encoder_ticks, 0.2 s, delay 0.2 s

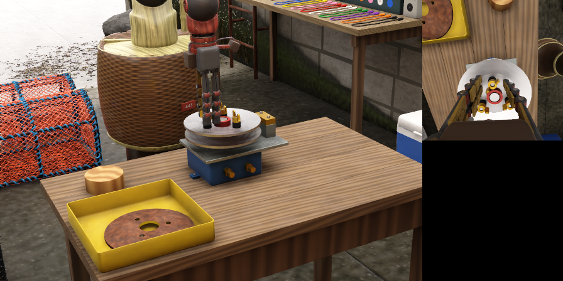R joints 25 29 25 76 0 49 84, 633 -276 172, 0 0 -100, -94 33 0, 51. Torso joints 265. Base. Camera 1846 -1271 727, -71 59 -37, 65 76 -4
2330,2378,2337,2910,2052,2611,3007,51,265,0,0,2048

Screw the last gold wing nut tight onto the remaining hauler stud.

2329,2378,2339,2910,2049,2609,2404,51,265,0,0,2048
